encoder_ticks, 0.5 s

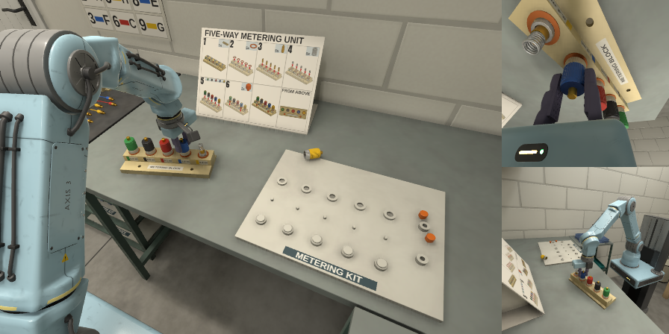R joints -16 36 2 93 -18 60 -83, 583 158 77, 0 0 -100, -100 9 0, 28. Torso joints 446. Base. Camera 118 -313 599, 63 33 -70, 42 -91 -5
1871,2458,2071,3104,1844,2726,1108,28,446,0,0,2048

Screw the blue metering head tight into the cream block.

1729,2483,1866,3074,1998,2748,1710,20,446,0,0,2048
